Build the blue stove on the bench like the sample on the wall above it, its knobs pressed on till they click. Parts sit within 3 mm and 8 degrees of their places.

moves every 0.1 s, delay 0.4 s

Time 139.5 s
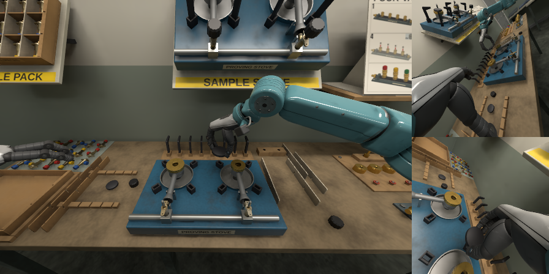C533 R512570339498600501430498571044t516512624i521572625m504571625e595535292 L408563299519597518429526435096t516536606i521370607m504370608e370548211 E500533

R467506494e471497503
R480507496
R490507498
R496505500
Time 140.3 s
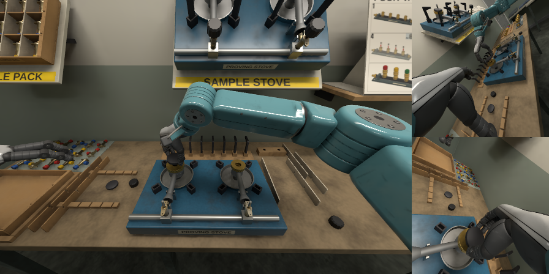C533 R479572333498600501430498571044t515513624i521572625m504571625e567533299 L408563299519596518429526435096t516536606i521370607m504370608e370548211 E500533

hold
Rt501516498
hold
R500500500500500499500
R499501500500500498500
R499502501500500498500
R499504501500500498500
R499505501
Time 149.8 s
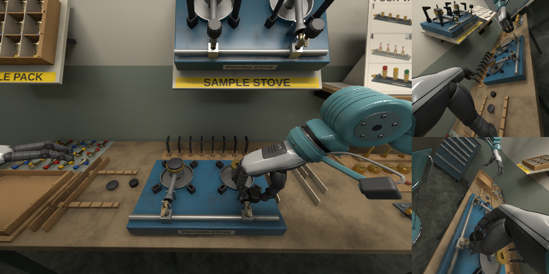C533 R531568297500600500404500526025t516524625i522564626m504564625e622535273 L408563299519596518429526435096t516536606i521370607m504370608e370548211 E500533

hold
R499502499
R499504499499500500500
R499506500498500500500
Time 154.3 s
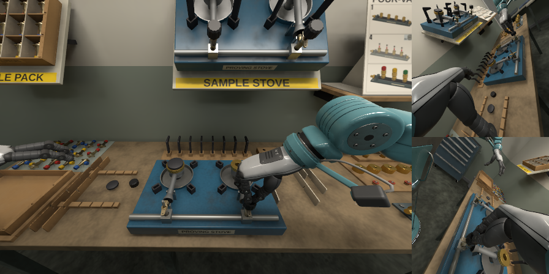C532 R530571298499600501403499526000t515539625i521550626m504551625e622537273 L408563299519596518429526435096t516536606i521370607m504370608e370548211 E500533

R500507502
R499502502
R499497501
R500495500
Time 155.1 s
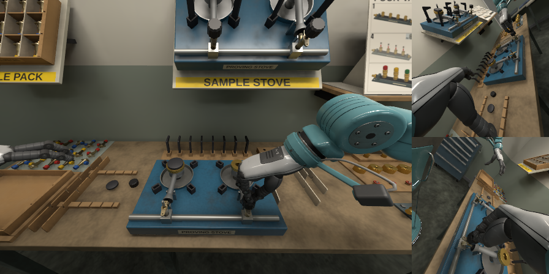C533 R530571297500600500403500526000t514543624i521550625m505548623e622536273 L408563299519596518429526435096t516536606i521370607m504370608e370548211 E500533

R500500501t503519491i499487494m500498498
R499499501t502502497i500502499m500510501e500497500
R499498502t501481501i500520501m500518502e499494500
R498498502t500473501i500524501m500521502e499496501
R498500502i500521500m500519501e498499502
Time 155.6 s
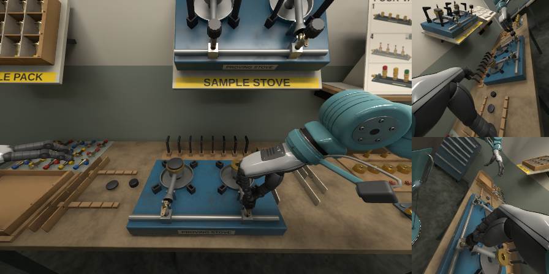C533 R530569297500600501403500526000t514544624i521550625m504548623e622536273 L408563299519596518429526435096t516536606i521370607m504370608e370548211 E500533

R499502502t500488500e500502501
R499503501
R500504500
R500507500
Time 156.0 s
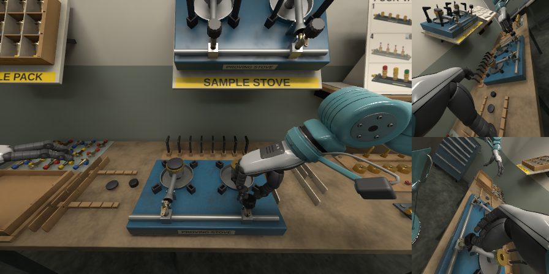C533 R530569298500600501403500526010t515535623i522560626m504561625e621534273 L408563299519596518429526435096t516536606i521370607m504370608e370548211 E500533

R500509500
R500510500
R500509500
R500505500
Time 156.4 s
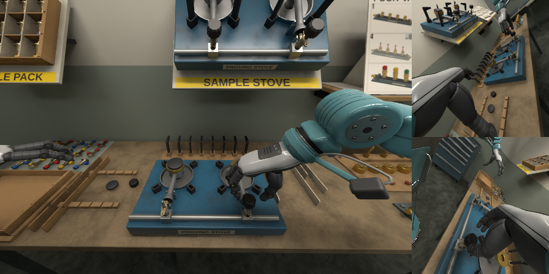C533 R530570298500600501403500526043t515518624i522576625m504575625e621535274 L408563299519596518429526435096t516536606i521370607m504370608e370548211 E500533

hold
hold
R500501500t500505500i499496500m500495500
R500502500
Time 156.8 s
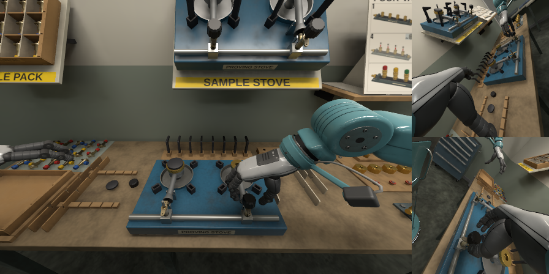C533 R530574298500600501403500526043t515518624i522576625m504576625e621537274 L408563299519596518429526435096t516536606i521370607m504370608e370548211 E500533

R500502500i500496500m500495500
R500502500t500504500i500496500m500495500
Ri500496500m500495500
R500501500t500503500i500496500m500495500
R500501500t500503500i500496500m500495500
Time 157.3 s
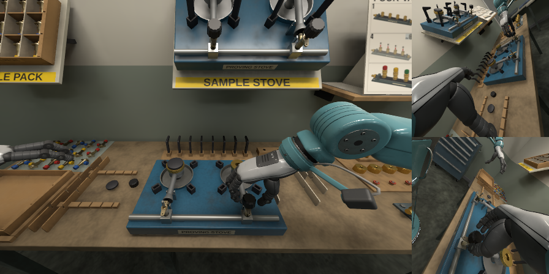C533 R530574298500600501403500526039t515520624i521574625m504573625e621537274 L408563299519596518429526435096t516536606i521370607m504370608e370548211 E500533

Rt500499500i500496500m499500500
R501500499i500496500m500501500
R502499498t500504499i500500499m500498499
R502498499t501510498i500498499m500496499
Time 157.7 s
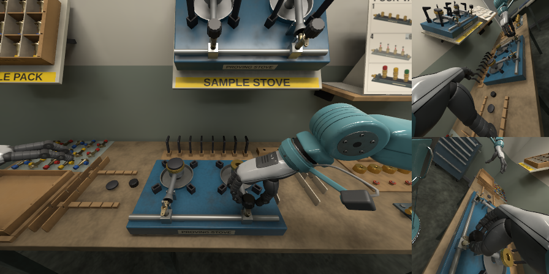C533 R530575298500600501403500526028t515524624i521568625m504567625e621538274 L408563299519596518429526435096t516536606i521370607m504370608e370548211 E500533

R501497500
R500496500i500496500
Rt500508499i500495499m501496499
R499498500
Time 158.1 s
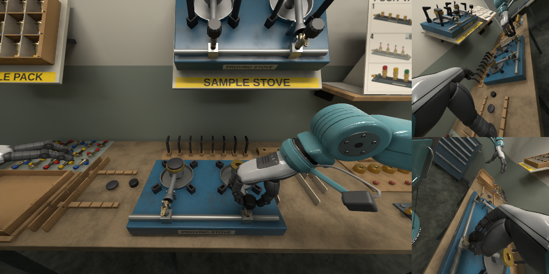C533 R530575298500600501403500526028t515523624i521565625m504566625e622538273 L408563299519596518429526435096t516536606i521370607m504370608e370548211 E500533

R500498500t500509499m500495499
Rt500509498
hold
hold
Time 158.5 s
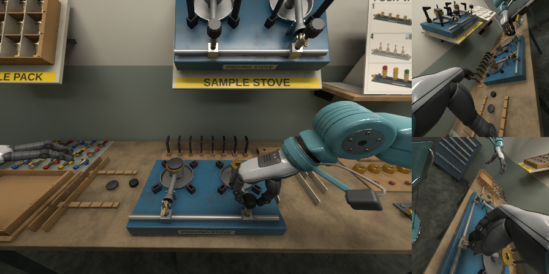C533 R530574298500600501403500526025t515526624i521566625m504565626e622537273 L408563299519596518429526435096t516536606i521370607m504370608e370548211 E500533

R501501499502498501500
R501503497503496502500
R502504497503496502500
R501504498502497501500
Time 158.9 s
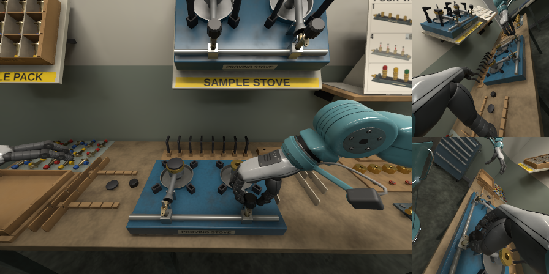C533 R530573298500600501403500526025t515525624i521566625m504565626e622537273 L408563299519596518429526435096t516536606i521370607m504370608e370548211 E500533

R500503499501498500500
hold
hold
Rt500504499i500498499m500498499 L501494503500501501500t500495505i500506505m500505505
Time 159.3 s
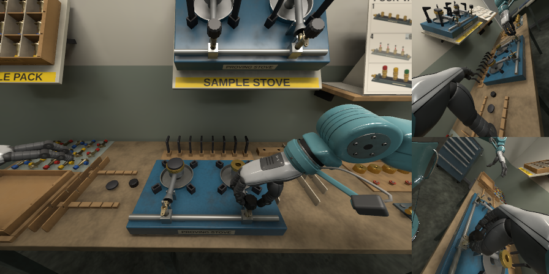C533 R531574297498600504402497522025t515526624i521566625m504565626e623538271 L408563299519596518429526435096t516536606i521370607m504370608e370548211 E500533

R500500500t500499500i500500501m500499500 L502490509499504501500t500489509i500511509m500511509
Ri500501500m500501500 L506504521497508503500t500489509i500512510m500512510
R500499500t500499500i500502500m500502500 L509522532496512505500t500491507i500512509m500512509
R500498501t500498500i500503500m500503500 L510531538496515506500t500494504i500513508m500512508
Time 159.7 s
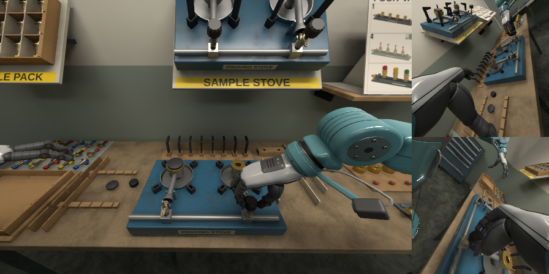C533 R531575297497600505402496520025t515526624i521566625m503565626e624539271 L408563299519596518429526435096t516536606i521370607m504370608e370548211 E500533

R500496500t500497500i500503500m500503500 L510533539496515507500t500495502i500514507m500513506
R500494500t500492500i500508500m500511500 L511535537497515507500t500496502i500513505m500513504
R501492500t500494500m501509499 L511535536497515507500t500495503i500511503m500512502
R501488500 L509537532498513507500t500493504i500508501m500510501
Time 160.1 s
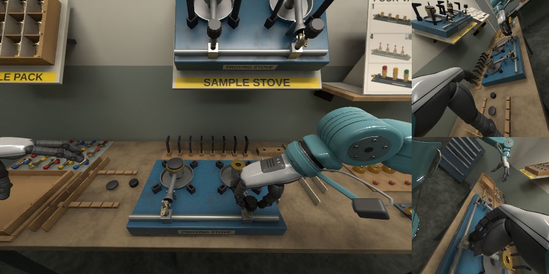C533 R531575297498600505402497520028t515524624i522567625m503566626e624539271 L410565307517598513421521443096t515525616i521383618m504382619e369544223 E500533

R502485500t500499500 L508537527499510506500t500492504i500510500m500512500
R512484500500502501500i500501500 L505531518500507504500t500490504i500512500m500512500e512501527
R525485500500505503500 L503524511500504502500t500489502i500505500m500505500e508501516
R539487500501509504500 L502515505500502501500t500490501i500505500m500505500
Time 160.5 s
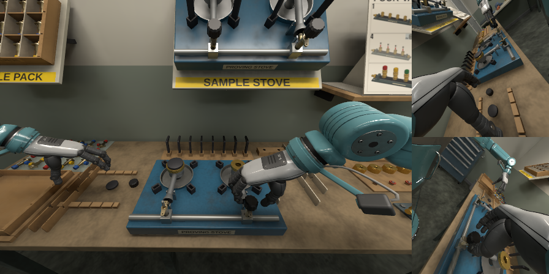C533 R531573297497600505402497520039t515519624i522573625m503573626e623538271 L414578321510599505409511460096t515519619i521398625m504396625e373541246 E500533

R549491500501511504500 L501510502t500490500
R554493501500511505500 L500505500t500489500
R555494501501511505500 L500502500t500494501i500504500m500503500
R555496501501512505500 Lt501476500i500517499m500509499
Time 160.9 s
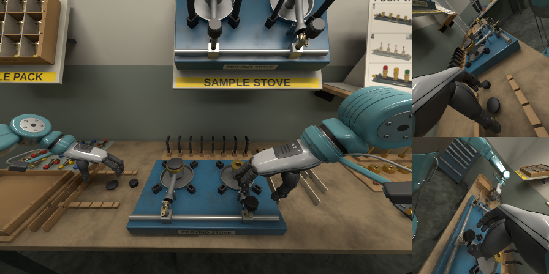C533 R534566297497600505403495522045t515517624i522576625m504577625e627536266 L417593331503600501404503473084t515510624i521411625m504411625e378542259 E500533

R555498501501512505500 Lt500498500i500499500m500500499
R555500501502512504500 Lt500502499i500495500m500497500
R555502501502511504500e502507456 Lt499505499i500494500m500498501
R554504501502511504500e498507463 Lt500503500i500497500m500498501
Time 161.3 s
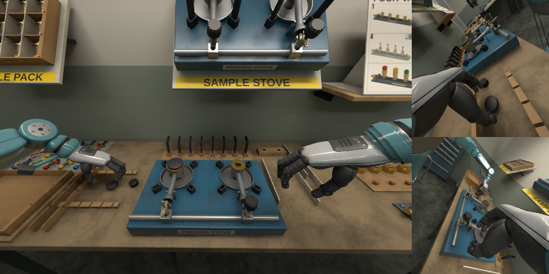C533 R558562298489599508409487539045t515517624i522576625m504577625e638540243 L417597332503600501404503474066t515495625i521415625m504415625e378543260 E500533

R551505501502511504500e497507469 Lt500501500m500499500
R540505501501509503500
R526504500501506502500
R513503500
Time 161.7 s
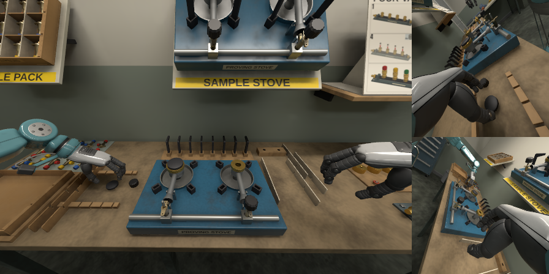C532 R582562298483598513418479554045t515517624i522576625m504577625e640543221 L417597332503600501404503474060t515491625i521416625m504415625e378543260 E500533

hold
hold
hold
L500503500t500496500i500505500m500505500
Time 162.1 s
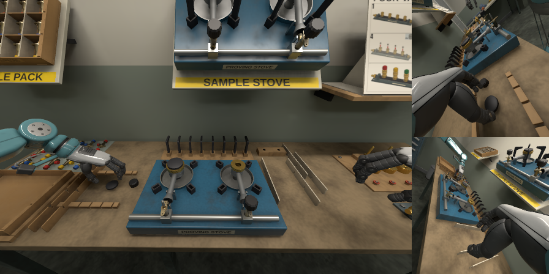C533 R600564299480596518428473563045t515517624i522576625m504577625e639545210 L417597332503600501404503474062t515491625i521415625m504414625e378543260 E500533

L500506500
L500509500t500496500i500505500m500505500
L500512501500500501500t500496500i500505500m500505500
L500513501i500505500m500505500
L500512500t500496500i500505500m500505500
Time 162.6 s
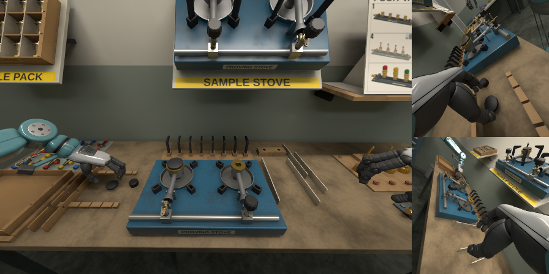C533 R601564299480596518428473564045t515517624i522576625m504577625e639545210 L417597332503600501404503474060t515491625i521416626m504415625e378544260 E500533

L500509500t500496500i500505500m500505500
L500505500t500496500i500505500m500505500
L500502500t500495500i500506500m500505500
Lt500495500i500506500m500505500
